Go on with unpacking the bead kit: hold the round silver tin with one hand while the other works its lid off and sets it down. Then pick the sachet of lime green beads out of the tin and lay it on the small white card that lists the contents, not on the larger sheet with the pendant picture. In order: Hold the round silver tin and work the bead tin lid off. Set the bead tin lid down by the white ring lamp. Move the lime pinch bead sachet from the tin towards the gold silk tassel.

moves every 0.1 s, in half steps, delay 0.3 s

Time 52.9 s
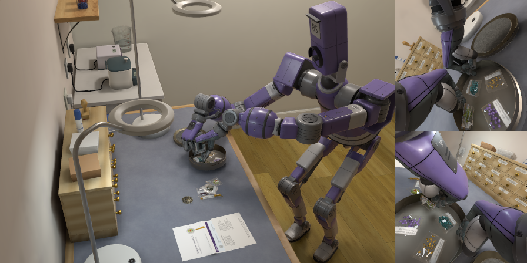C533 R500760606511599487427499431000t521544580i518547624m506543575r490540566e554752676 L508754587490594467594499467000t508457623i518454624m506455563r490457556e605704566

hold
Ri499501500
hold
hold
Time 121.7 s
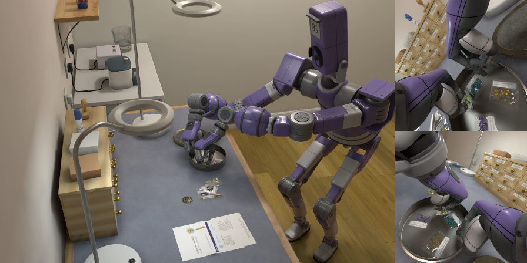C533 R502760607520597485445498416000t521544580i517547624m505544574r490540566e553750677 L510760587507595470598499520001t516464623i516441624m506457570r490459562e601709579

Lm500500497r500499498
Lt500496499m500499498r500499498
Rm500500502
Li501504499m500499499
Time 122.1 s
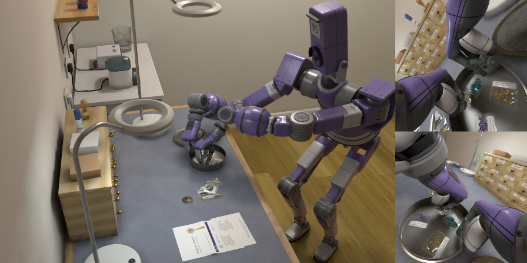C533 R502760607520597485445498416000t521544580i517547624m506543574r490540566e553750677 L510760587507595470598499520000t516461622i516444623m507456565r490458558e601709579

hold
hold
hold
Rm499500501
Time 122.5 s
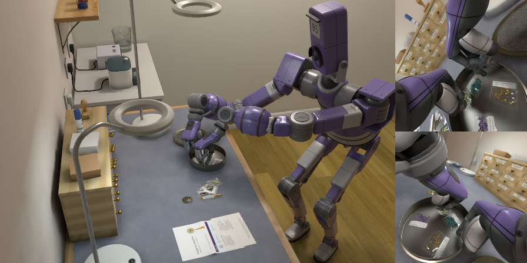C533 R502760607520597485445498416000t521544580i517547624m507543575r490540566e553750677 L510760587507595470598499520000t516460622i516444624m507455563r490457556e601709579

hold
hold
hold
hold
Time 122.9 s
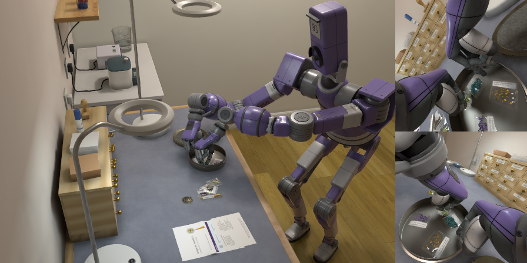C533 R502760607520597485445498416000t521544580i517547624m506543575r490540566e553750677 L510760587507595470598499520000t516461622i517444624m507455563r490457556e601709579

hold
Rm501501502
hold
hold
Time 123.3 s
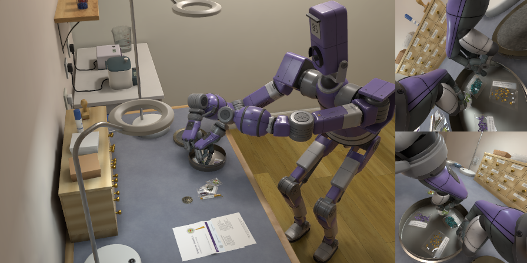C533 R502760607520597485445498416000t521544580i517547624m506543574r490540566e553750677 L510760587507595470598499520000t516461622i517444624m507455563r490457556e601709579

Rm500501501
hold
hold
hold
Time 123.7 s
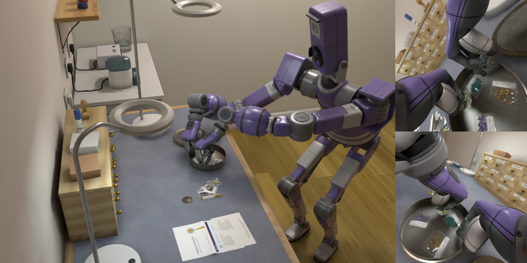C533 R502760607520597485445498416000t521544580i517547624m507543574r490540566e553750677 L510760587507595470598499520000t516461622i517444624m507455563r490457556e601709579

hold
Rm499500502
hold
hold
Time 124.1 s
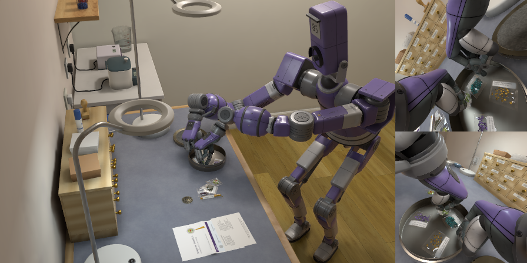C533 R502760607520597485445498416000t521544580i517547624m507544574r490540566e553750677 L510760587507595470598499520000t516461622i517444624m507455563r490457556e601709579

Rm500500502 L498494500
L498488500
Rm500499502 L500482500
L502480502
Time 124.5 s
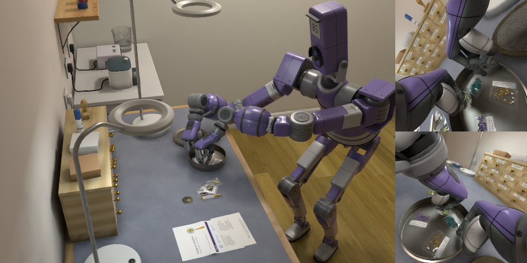C533 R502760607520597485445498416000t521544580i517547624m506544574r490540566e553750677 L510760587507595470598499520000t516461622i517444624m507455563r490457556e601709579

L500476502e500500502
Rm501500501 L500474502e499504504
L500480500e497502503
L500490500
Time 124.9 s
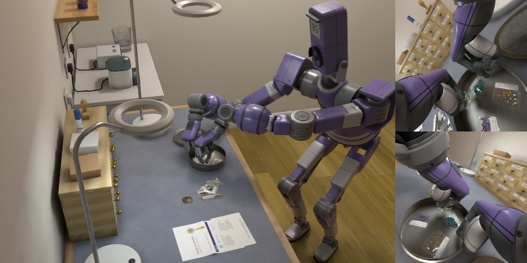C533 R502760607520597485445498416000t521544580i517547624m506543574r490540566e553750677 L510757587507595470598499520000t516461622i517444624m507455563r490457556e601708578

hold
Rm500501501
hold
Rm499501501
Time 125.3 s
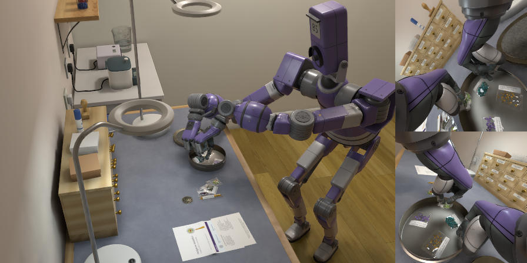C533 R502760607520597485445498416000t521544580i517547624m507543574r490540566e553750677 L510752587507595470598499520000t516461622i517444624m507455563r490457556e601708579

hold
hold
Rm500500502
hold
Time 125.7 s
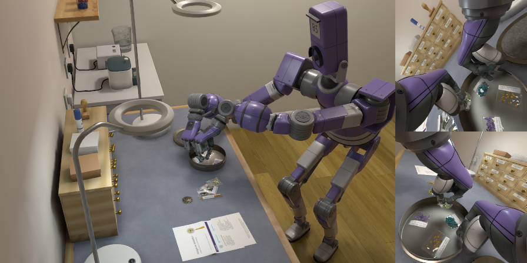C533 R502760607520597485445498416000t521544580i517547624m507543574r490540566e553750677 L510752587507595470598499520000t516461622i517444624m507455563r490457556e601708579

hold
hold
hold
hold
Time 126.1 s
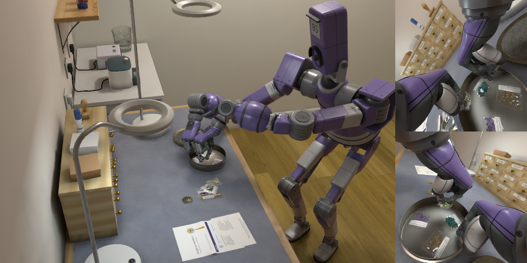C533 R502760607520597485445498416000t521544580i517547624m506543574r490540566e553750677 L510752587507595470598499520000t516461622i517444624m507455563r490457556e601708579

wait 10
Rm500501502
hold
hold
hold
Rm500500502
hold
hold
hold
hold
hold
Rm500500501
hold
hold
hold
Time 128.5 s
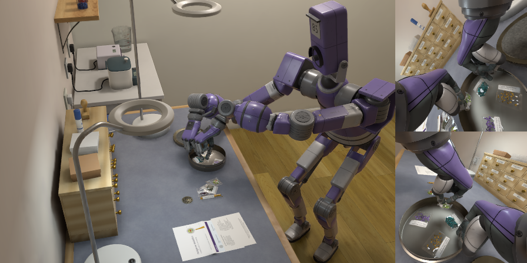C533 R502760607520597485445498416000t521544580i517547624m506543574r490540566e553750677 L510752587507595470598499520000t516461622i517444624m507455563r490457556e601708579

hold
hold
hold
hold
hold
hold
hold
hold
hold
hold
hold
Rm500500501
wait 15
Rm500501502
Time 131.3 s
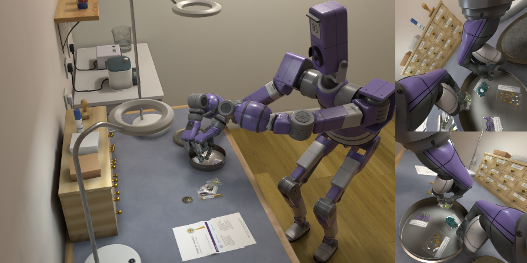C533 R502760607520597485445498416000t521544580i517547624m506543574r490540566e553750677 L510752587507595470598499520000t516461622i517444624m507455563r490457556e601708579

hold
hold
hold
hold
hold
hold
Rm500500501
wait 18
Rm499500502
hold
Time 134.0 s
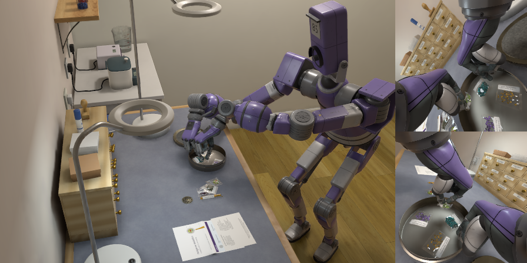C533 R502760607520597485445498416000t521544580i517547624m506543574r490540566e553750677 L510752587507595470598499520000t516460622i517444624m507455563r490457556e601708579

hold
R500490500 L500492498502508500500
R500472500 L501482496506516499500e509482467
R500452502m501500500 L504476491510522500500e513472452
R496440507m501500499 L504472491510524502500e515474450
R487440522 L505474489510524502500e514478456
R478446536m500500499 L505476485510522500500e517478459
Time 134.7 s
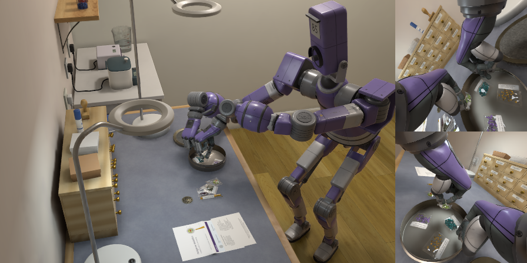C533 R502756607520597485445499416000t521544580i517547624m505543576r490540566e552749676 L510749587505596472599499513000t516460622i517444624m507455563r490457556e602707575

R471456545 L511472468504516501500e520468455
R468462550 L519468445498510502500e524466448
R468470552 L523476425496506501500e531480443
R465474554 L525488415496506499500e533498444
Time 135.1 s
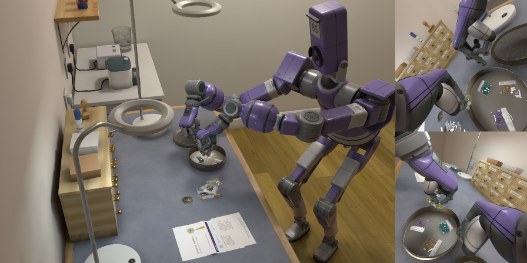C533 R499744612520597485445498416000t521544580i517547624m506544575r490540566e547743677 L511744584499598478600500496000t517460622i517444624m507455563r490457556e605702566

R468476552 L525494409494508501500e533510446
R471478549 L523498405494508501500e536512449
R477484538 L523498409494508501500e537506455
R481488529 L525500409494508501500
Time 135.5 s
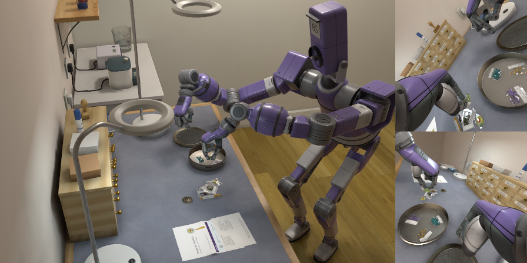C533 R491738624521597485445498416000t521544580i517547624m506543574r490540566e544737680 L516740568497597475600500490000t517460622i517444624m507455563r490457556e611697554

R490494516 L525502407494508501500
L523502409494508501500
R500500500 L523504407494508501500
L523502409494508501500
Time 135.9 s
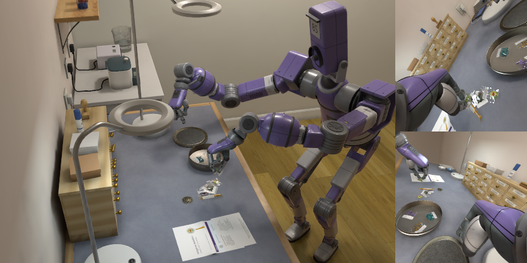C533 R487734631521597485445498416000t521544580i517547624m506543574r490540566e543732683 L521739548495595470599501484000t517460622i517444624m507455563r490457556e619699544

L523504407494506501500
L523506409494506501500e522502482
L523510409494508501500e520502486
L522512411492508500500
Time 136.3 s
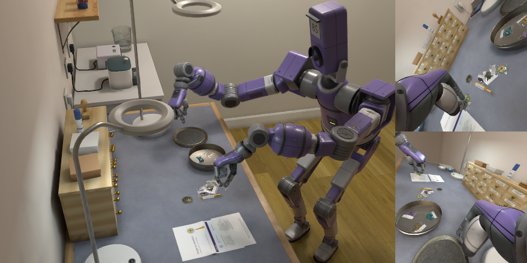C533 R487734631520597485445498416000t521544580i517547624m506543574r490540566e542732684 L526740528492594467598500478000t517460622i517444624m507455563r490457556e626701537

L520518418494508501500
L518524428493508503500
L512534456
L506540481496504501500
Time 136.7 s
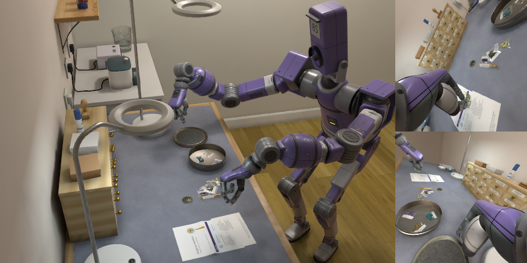C533 R487734631520597485445498416000t521544580i517547624m506543574r490540566e542732683 L531742509490592463596500473000t517460622i517444624m507455563r490457556e629702535

L501538496
L500530498498502500500
L500516500498502500500
hold
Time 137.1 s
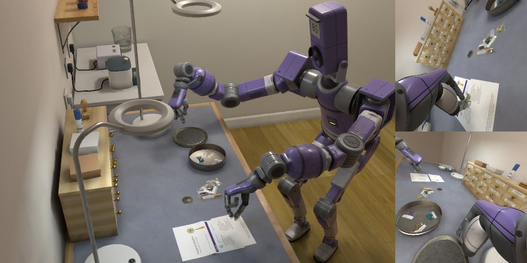C533 R487734631520597485445498416000t521544580i517547624m506543574r490540566e542732683 L533748501487591461595500470000t517460622i517444624m507455563r490457556e630706534

hold
hold
hold
hold
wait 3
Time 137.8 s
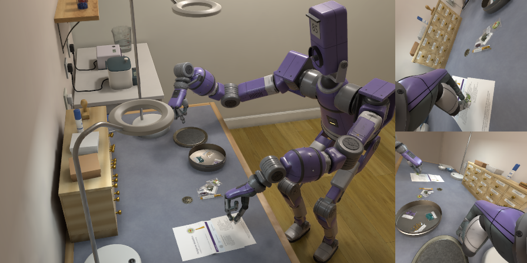C533 R487734631520597485445498416000t521544580i517547624m506543574r490540566e542732683 L533752500487591460595500468000t517460622i517444624m507455563r490457556e630709534

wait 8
L497514495
L495526493
L495530493
L497522493
L499516494
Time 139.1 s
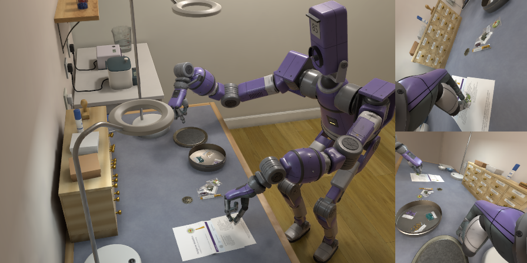C533 R487734631520597485445498416000t521544580i517547624m506543574r490540566e542732683 L532754500487591460595500469000t517460622i517444624m507455563r490457556e630709535

L497512495
hold
hold
hold
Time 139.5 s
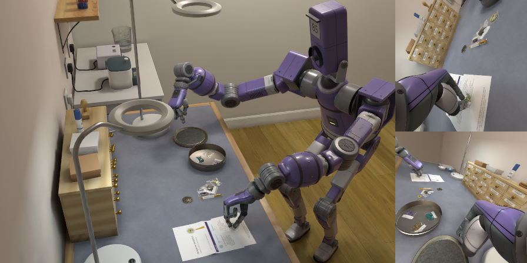C533 R487734631520597485445499416000t521544580i517547624m506543574r490540566e542732683 L532758498487591460595500468000t517460622i517444624m507455563r490457556e628711536

hold
hold
hold
hold
